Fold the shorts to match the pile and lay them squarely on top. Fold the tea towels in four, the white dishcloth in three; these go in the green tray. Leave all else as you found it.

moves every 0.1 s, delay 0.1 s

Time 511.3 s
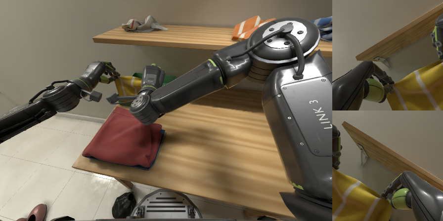C546 R487561365499560580511420559000t509555619i521548625m505571624r488562620l472559609e553518312 L444560373530560575489580441001t515459623i524447627m504440623r487449622l473447609e374562271 E500546

R508499527505500500500 L507500527505500499500
R508500528505500500500 L506501528505500499500
R507502527504500499500 L506503527504500499500
R507505526504500499500e496505502 L506504526504500500500
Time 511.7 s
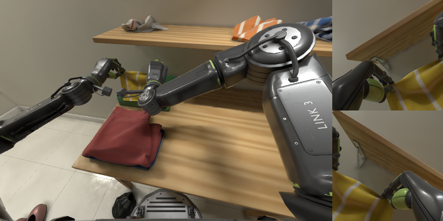C546 R490561378500554584510416554000t509555619i521548625m505571624r488562620l472559609e554520313 L447561386531554578490584446000t515459623i524447627m504440623r487449622l473447609e381569280 E500546

R506506524504500500500e490501500 L505505524504500500500
R505506523504500500500e487500499 L504506522504499499500
R505506520503500500500e487501499 L504506520504499499500
R505506517503500500500e488503500 L503506517503500500500
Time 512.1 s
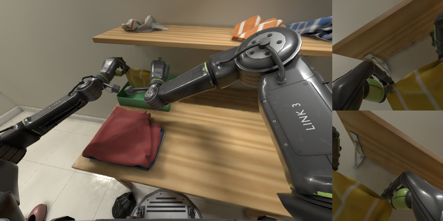C546 R491564388500550587509414550000t509555619i521548625m505571624r488562620l472559609e550521313 L449564396531550581491586450000t515459623i524447627m504440623r487449622l473447609e386574285 E500546

R503503510e492502500 L502503510502500500500
hold
hold
hold
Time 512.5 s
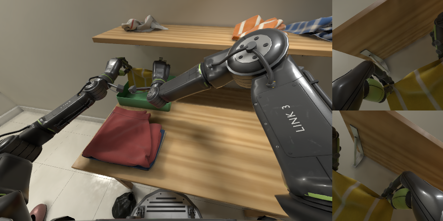C546 R492566393500548588509412548000t509555619i521548625m505571624r488562620l472559609e547521312 L450566401532548582491587452000t515459623i524447627m504440623r487449622l473447609e390578288 E500546

hold
hold
hold
hold
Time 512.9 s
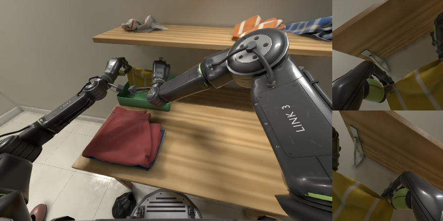C546 R492566393500548588509413548000t509555619i521548625m505571624r488562620l472559609e547521313 L450566401531548582491587452000t515459623i524447627m504440623r487449622l473447609e390578288 E500546

hold
hold
hold
hold
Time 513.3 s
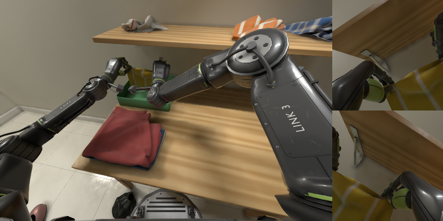C546 R492566393500548588509413548000t509555619i521548625m505571624r488562620l472559609e547521313 L450566401531548582491588452000t515459623i524447627m504440623r487449622l473447609e390578288 E500546

hold
hold
hold
hold
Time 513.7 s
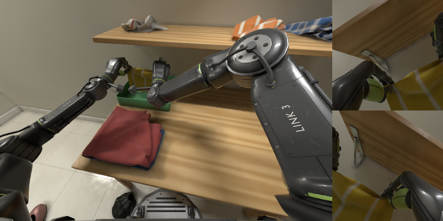C546 R492566393500548588509413548000t509555619i521548625m505571624r488562620l472559609e547521313 L450566401531548582491588452000t515459623i524447627m504440623r487449622l473447609e390578288 E500546

hold
hold
hold
hold
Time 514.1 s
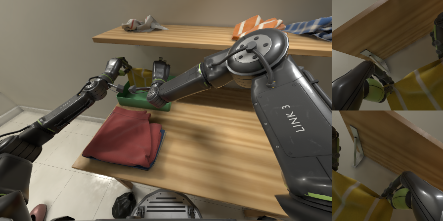C546 R492566393500548588509413548000t509555619i521548625m505571624r488562620l472559609e547521313 L450566401531548582491588452000t515459623i524447627m504440623r487449622l473447609e390578288 E500546

hold
hold
hold
hold
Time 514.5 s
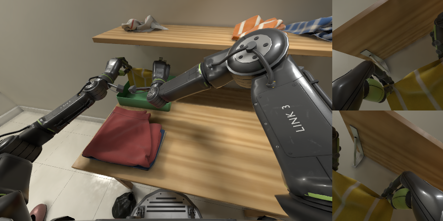C546 R492566393500548588509413548000t509555619i521548625m505571624r488562620l472559609e547521313 L450566401531548582491588452000t515459623i524447627m504440623r487449622l473447609e390578288 E500546

hold
hold
hold
hold
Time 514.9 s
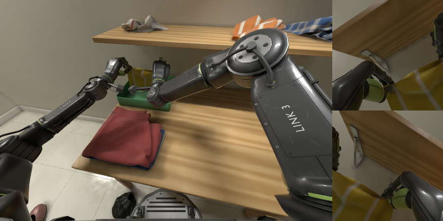C546 R492566393500548588509413548000t509555619i521548625m505571624r488562620l472559609e547521313 L450566401531548582491588452000t515459623i524447627m504440623r487449622l473447609e390578288 E500546

hold
R503501506 L502501506
R504503514e494504501 L503503514
R505504518e492505501 L504504518
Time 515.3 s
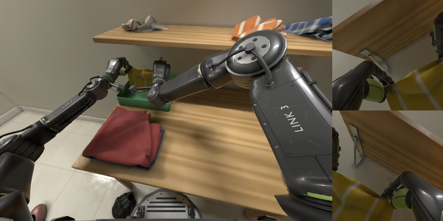C546 R493567396500548588509412548000t509555619i521548625m505571624r488562620l472559609e546522313 L451567404532548582491587452000t515459623i524447627m504440623r487449622l473447609e392579291 E500546

R505504519501500500500e493507501 L504504519501500500500
R505505520e492509502 L505503520
R505504521e491509502 L505503522
R506504523501500500500e492513503 L505503523501499500500
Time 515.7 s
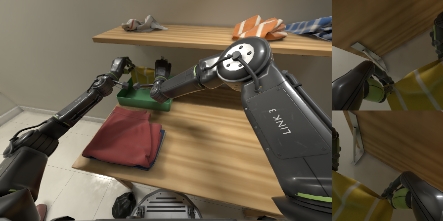C546 R495569405500547588509412547000t509555619i521548625m505571624r488562620l472559609e543525313 L452569413532547582491588453000t515459623i524447627m504440623r487449622l473447609e400581297 E500546

R506505523e492515503 L505504523
R506504523e492516503 L505504523501500500500
R505503522e493517503 L504503522
R505503520e493517503 L504502520
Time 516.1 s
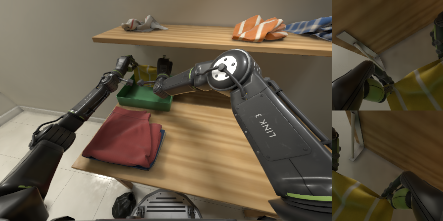C546 R496572416501547588509412546000t509555619i521548625m505571624r488562620l472559609e540531314 L454572424532547583491588454000t515459623i524447627m504440623r487449622l473447609e411582303 E500546

R505503519 L504501519
R504502518 L504502517
R504501515 L503502515
R503500508 L502500508
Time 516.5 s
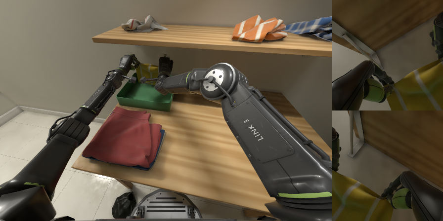C546 R498573424501547588509412546000t509555619i521548625m505571624r488562620l472559609e537539315 L456574432532547582491588454000t515459623i524447627m504440623r487449622l473447609e421580309 E500546

hold
hold
hold
hold
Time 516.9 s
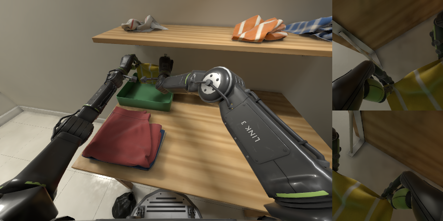C546 R498574425501547589509412546000t509555619i521548625m505571624r488562620l472559609e537540316 L456574433532547583491588454000t515459623i524447627m504440623r487449622l473447609e422580309 E500546

hold
R502503496498500500500 L501502496499500501500
R501507493496500501500 L500506492497500501500
R500507491496500501500e506499501 L499507491495500501500
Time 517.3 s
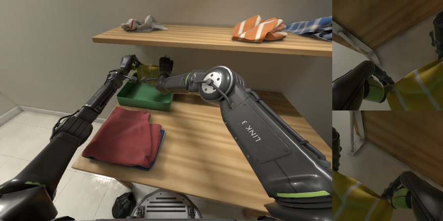C546 R498576424500549587510413549000t509555619i521548625m505571624r488562620l472559609e538539315 L456576432531549582491587452000t515459623i524447627m504440623r487449622l473447609e419580308 E500546

R500507490496500501500e507500502 L499507491495500501500
R500508490495500501500e507499501 L499507490495500501500
R500508490495500501500e507499501 L499509489494500501500
R499508490495500501500e508501501 L499508489494500501500
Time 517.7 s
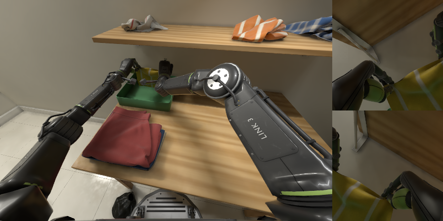C546 R497580420500555583511417555000t509555619i521548625m505571624r488562620l472559609e541538316 L455580428530556577490583445000t515459623i524447627m504440623r487449622l473447609e412577306 E500546

R499509489494500501500e511503502 L499508489494500501500
R500509488493500501500e513504503 L498509488494500501500
R499508487494500501500e512504502 L498507487494500502500
R499509487494499501500e512505502 L499509486493500502500
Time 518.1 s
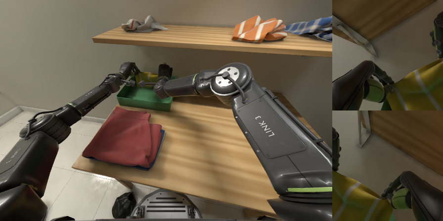C546 R496584415499563578512423562000t509555619i521548625m505571624r488562620l472559609e546539317 L454584423529563572489577438000t515459623i524447627m504440623r487449622l473447609e405571304 E500546

R499510487493499501500e512506502 L498509486493500502500
R499510486492500501500e511507502 L498510487492501502500
R499510486492500502500 L498510487492501501500e491476499
R499509486492500502500 L498509486492500501500e492477498
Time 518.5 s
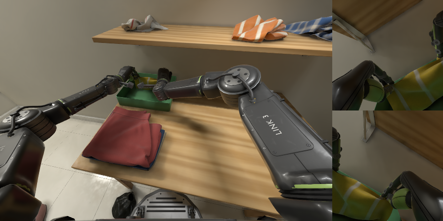C546 R495589409497571570513431571000t509555619i521548625m505571624r488562620l472559609e551540318 L453589417528571564487569429000t515459623i524447627m504440623r487449622l473447609e400563303 E500546

R499509487492500501500 L498509486492500502500
R499510486492500501500 L498510486491500502500
R499510486492500502500 L498510486491500502500
R499509487491500502500 L499509487491500502500
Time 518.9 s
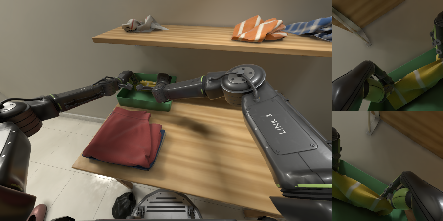C546 R494595403495579561515440579000t509555619i521548625m505571624r488562620l472559609e553540318 L452595411527579555486560421000t515459623i524447627m504440623r487449622l473447609e397554302 E500546

R499509487491500501500 L498509487491500502500
R499508488492500501500 L498508487492500502500
R499508488492500502500 L498508488492500502500
R500508489492500502500 L499508489492501502500
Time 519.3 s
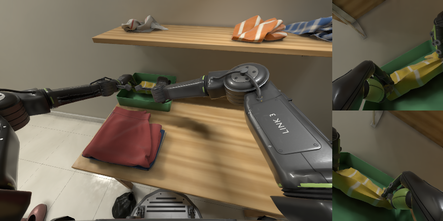C546 R493600397493586550516452586000t509555619i521548625m505572624r488562620l472559609e554539318 L451600405524586544484549414000t515459623i524447627m504440623r487449622l473447609e397546301 E500546

R500507490492500501500 L500507489492501502500
R500507490492500501500 L500507489492500502500
R499506489493499501500 L499506490493500502500
R499505490494499502500 L499505491493500502500
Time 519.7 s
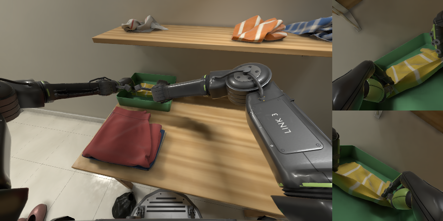C546 R492604392491592539517462591000t509555619i521548625m505572624r488562620l472559609e555539318 L450604400522591534483538409000t515459623i524447627m504440623r487449622l473447609e400538302 E500546

R500505491494500502500 L499505491493500502500
R500505491494500501500 L499505491494500501500
R500504491494500501500 L499504491494500501500e509487502
L499501494e507491502
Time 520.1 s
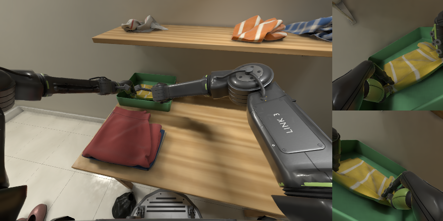C546 R491606388489595531518471594000t509555619i521548625m505572624r488562620l472559609e556539318 L449606396521595525483529406000t515459623i524447627m504440623r487449622l473447609e403531303 E500546

R501499498499500500500
R501499499
hold
hold
R501501497499500500500 L500501497499500501500
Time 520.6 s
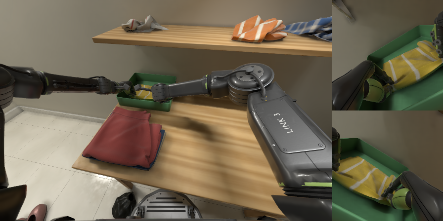C546 R491607388489595530518472594000t509555619i521548625m505572624r488562620l472559609e556539318 L449606396521595524482528406000t515459623i524447627m504440623r487449622l473447609e404530303 E500546

R501503496498500500500 L500503495498500501500
R501503495498500500500 L500504495498500501500
R501503495498500501500 L500503495498500501500e502500501
R501503495498500501500 L500504495498500500500
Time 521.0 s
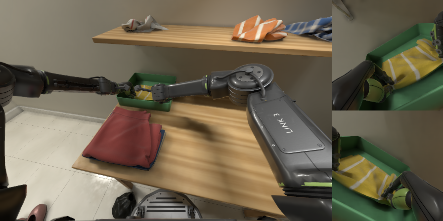C546 R491608387489596527518475595000t509555619i521548625m505572624r488562620l472559609e556540318 L449608395520596521482525405000t515459623i524447627m504440623r487449622l473447609e405528303 E500546

R500503495498500500500 L499504495498500500500
L499503496
hold
R502500499
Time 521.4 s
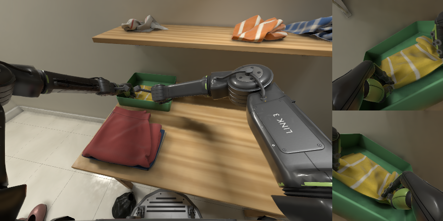C546 R491609385489596525518477596000t509555619i521548625m505572624r488562620l472559609e556540318 L448609393520596519482523404000t515459623i524447627m504440623r487449622l473447609e405528303 E500546

hold
L501500499500500501500t504476489
R502499498t507504498i499493497m500498501r500501501l500503500 Lt503484493i496512495m500501500r500496500l499496500
Rt506486503i500508500m500497501r500504501l500508500 L500499498t501502499i498498498m500496501r501492500l499491500e497503499
R501499498t504473505i501518501m499496501r500506501l500510500 L500499497t501514501i498487499m500493502r500484500l499485500e495505499
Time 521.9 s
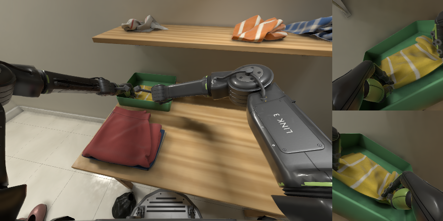C546 R491609385489596525518477596000t509553619i521548624m505571625r488563621l472562609e556540318 L448609393519596519482523404002t514459623i522446626m504439624r487446622l472444609e405528303 E500546

R501499497t506470505i500521501l500508500 L499499497t501517502i499485500m500493502r500487500l500488500e496504499
Rt508470505i499522501 L501499497i499486499r500491500l500492500e497504499
R501499498t503489502i499508500m500499501 L501499497t500506501i499495500l501496500e497504499
R501499497t500499500i500501500 L501499497t500501500e496505499
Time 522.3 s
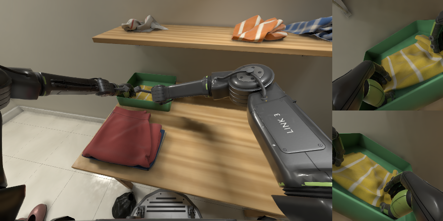C546 R491609384489596525518477596032t516522624i521570625m504568625r488568622l472570609e557540318 L448609392519596519482523404028t515475625i521431625m504432625r488432622l472431609e402530302 E500546

Rt499505500i500501500r500497500l500497500 Le496505499
R501498497t499503500i500498500r500501500l500501500 L501499497
R500499497r500501500 L501498497e497504499
R500498498m500500499 L501498497e496505498
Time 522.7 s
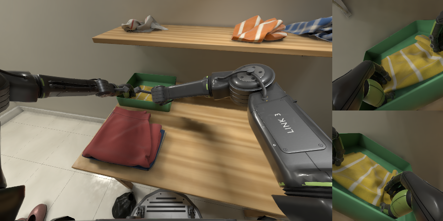C546 R491609384489596525518477596027t515526625i521569625m504567626r488568622l472570609e557539318 L448609392519596519482523404028t515474624i521432626m504432625r488432622l472430609e400532301 E500546

R500498498 Le497505499
L500498498
hold
L501498499
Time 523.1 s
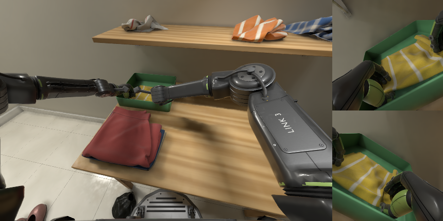C546 R491609383489596525518477596027t515526625i521568625m504567625r488568622l472571609e557539318 L448609391519596519482523404028t515474624i521432626m504432625r488432622l472430609e399533301 E500546

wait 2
L501499499
R502496498 L500496499
R504491497 L497490498e498495497
R504486496 L497486497e495496495
R503484496501500500500 L499484496501500500500e493499494
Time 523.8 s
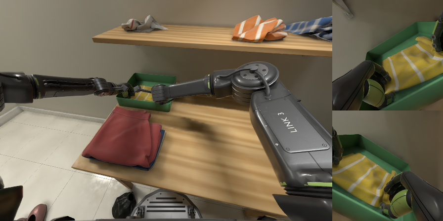C546 R491607383489596525518477596027t515526625i521568625m504567625r488568622l472571609e558538318 L446607391519596519482523404028t515474624i521432626m504432625r488432622l472430609e399532300 E500546

R501483496 L500483496e492501493
R500481496502500500500 L500481496502500500500e490503492
R500480496503500500500 L501480496503500499500e489504491
R501480495504500499500 L501480494504500499500e488506491
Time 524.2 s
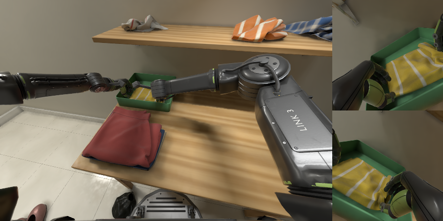C546 R491598381489595528518474595027t515526625i521568625m504567625r488568622l472571609e560532317 L446598390520595522482526405028t515474624i521432626m504432625r488432622l472430609e393532296 E500546

R500481493504500499500 L500481493505500499500e486509489
R499481491506500499500 L499481491506500499500e486509488
R500484490506500499500 L499484490506500499500e487507487
R500485489506500499500 L499484489506500499500
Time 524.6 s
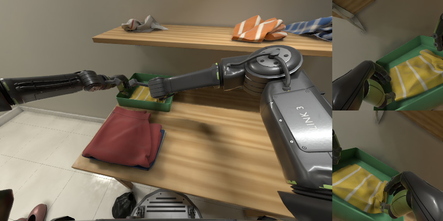C546 R491590378491593536517466592027t515526625i521568625m504567625r488568622l472571609e560527315 L446590387521593530483534408028t515474624i521432626m504432625r488432622l472430609e387536290 E500546

R499487489505500499500 L499486489505500499500
R499488489505500499500 L500487489504501499500
R499491491 L500491492503501499500
R500495496501500500500 L500495496502500500500
